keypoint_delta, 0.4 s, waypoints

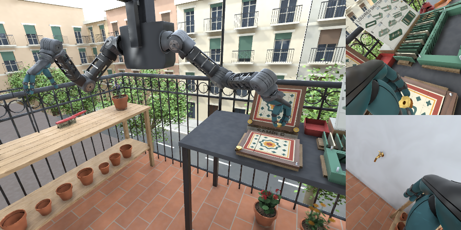R -644 158 847, 0 100 0, -46 0 -89, 96, tips 15 -12 123, 21 106 124, 4 106 125, -13 107 122. L 444 338 698, 0 100 1, -94 0 -33, 19, tips 16 -30 124, 24 -64 125, 6 -64 125, -10 -42 56. Base. Camera 533, -2 36 93, 100 6 0

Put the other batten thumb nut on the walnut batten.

R500500500 L567467447516500501487500496t501481494i499509497m500510496r500500500 B500500500
